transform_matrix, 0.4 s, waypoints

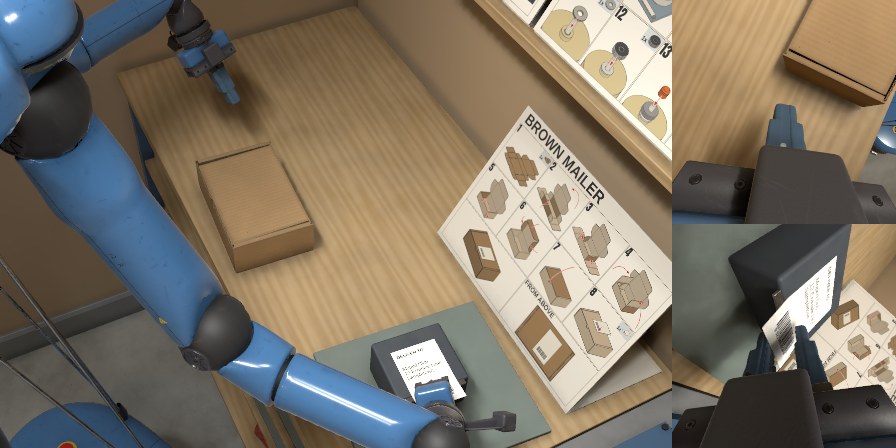R 339 -618 96, 65 34 -68, 39 62 68, 24. L 632 49 136, 2 -56 -83, -96 22 -17, 0. Base. Camera -300 -894 1255, 53 39 -75, 60 -80 1
right matrix: -0.653 0.386 0.652 0.339 0.705 0.623 0.338 -0.618 -0.276 0.680 -0.679 0.096; gripper: 0.024
left matrix: -0.279 -0.960 0.020 0.632 -0.801 0.221 -0.557 0.049 0.530 -0.171 -0.831 0.136; gripper: 0.000
base: 0.000 0.000 0.000

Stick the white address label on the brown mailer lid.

right matrix: -0.653 0.385 0.652 0.342 0.705 0.624 0.338 -0.615 -0.276 0.680 -0.679 0.110; gripper: 0.011
